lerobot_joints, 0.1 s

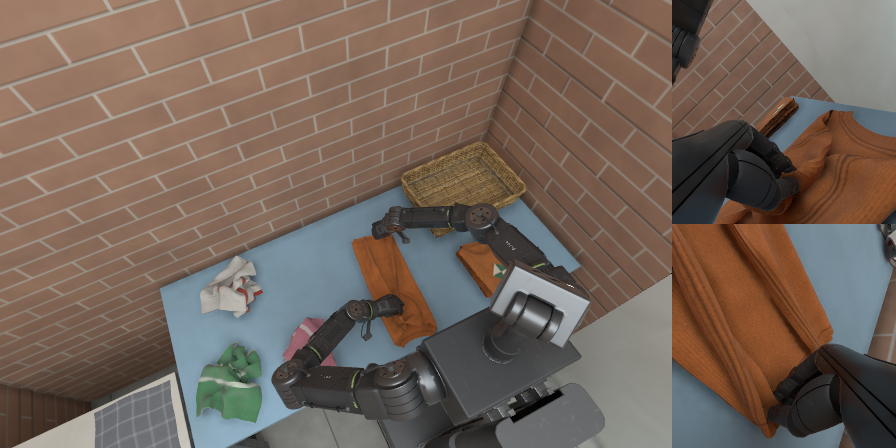R joints 75 10 -112 54 79 -41 -32, 628 -71 23, 27 -47 -84, 25 88 -41, 1, tips 13 32 104, 17 46 106, 3 45 106, -11 45 103, -25 46 92. L joints 40 50 -84 107 117 -31 -82, 331 42 35, -4 -41 -91, 10 91 -41, 0, tips 13 -35 103, 18 -48 106, 3 -44 105, -11 -45 103, -24 -46 92. Torso joints 777. Base. Camera -13 329 1328, 50 -16 -85, -41 -91 -7
{"right_j1.pos": 75.5, "right_j2.pos": 10.4, "right_j3.pos": -112.0, "right_j4.pos": 53.9, "right_j5.pos": 78.6, "right_j6.pos": -40.8, "right_j7.pos": -31.7, "right_grip.pos": 1, "right_thumb_x.pos": 12.5, "right_thumb_y.pos": 32.0, "right_thumb_z.pos": 104.1, "right_index_x.pos": 17.2, "right_index_y.pos": 45.6, "right_index_z.pos": 105.8, "right_middle_x.pos": 3.1, "right_middle_y.pos": 45.4, "right_middle_z.pos": 105.7, "right_ring_x.pos": -11.0, "right_ring_y.pos": 45.0, "right_ring_z.pos": 102.7, "right_little_x.pos": -24.9, "right_little_y.pos": 46.4, "right_little_z.pos": 92.5, "left_j1.pos": 40.3, "left_j2.pos": 50.0, "left_j3.pos": -83.6, "left_j4.pos": 106.6, "left_j5.pos": 117.0, "left_j6.pos": -31.3, "left_j7.pos": -82.5, "left_grip.pos": 0, "left_thumb_x.pos": 13.3, "left_thumb_y.pos": -35.5, "left_thumb_z.pos": 103.4, "left_index_x.pos": 17.7, "left_index_y.pos": -47.6, "left_index_z.pos": 106.4, "left_middle_x.pos": 2.6, "left_middle_y.pos": -44.2, "left_middle_z.pos": 104.7, "left_ring_x.pos": -11.0, "left_ring_y.pos": -45.0, "left_ring_z.pos": 102.7, "left_little_x.pos": -24.1, "left_little_y.pos": -45.7, "left_little_z.pos": 92.5, "t1.pos": 777.4, "forward.pos": 0.0, "left.pos": 0.0, "turn_left.pos": 0.0}

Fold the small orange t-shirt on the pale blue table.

{"right_j1.pos": 74.7, "right_j2.pos": 12.2, "right_j3.pos": -110.0, "right_j4.pos": 54.7, "right_j5.pos": 80.2, "right_j6.pos": -38.6, "right_j7.pos": -33.2, "right_grip.pos": 32, "right_thumb_x.pos": 12.5, "right_thumb_y.pos": 19.0, "right_thumb_z.pos": 104.1, "right_index_x.pos": 17.2, "right_index_y.pos": 60.6, "right_index_z.pos": 104.8, "right_middle_x.pos": 3.1, "right_middle_y.pos": 59.4, "right_middle_z.pos": 104.7, "right_ring_x.pos": -10.0, "right_ring_y.pos": 57.0, "right_ring_z.pos": 102.7, "right_little_x.pos": -23.9, "right_little_y.pos": 57.8, "right_little_z.pos": 91.8, "left_j1.pos": 44.2, "left_j2.pos": 50.1, "left_j3.pos": -87.5, "left_j4.pos": 108.2, "left_j5.pos": 110.8, "left_j6.pos": -29.9, "left_j7.pos": -74.8, "left_grip.pos": 33, "left_thumb_x.pos": 12.3, "left_thumb_y.pos": -18.5, "left_thumb_z.pos": 104.4, "left_index_x.pos": 17.7, "left_index_y.pos": -60.6, "left_index_z.pos": 105.4, "left_middle_x.pos": 3.6, "left_middle_y.pos": -59.2, "left_middle_z.pos": 104.7, "left_ring_x.pos": -10.0, "left_ring_y.pos": -57.0, "left_ring_z.pos": 102.7, "left_little_x.pos": -23.1, "left_little_y.pos": -60.7, "left_little_z.pos": 92.5, "t1.pos": 777.4, "forward.pos": 0.0, "left.pos": 0.0, "turn_left.pos": 0.0}
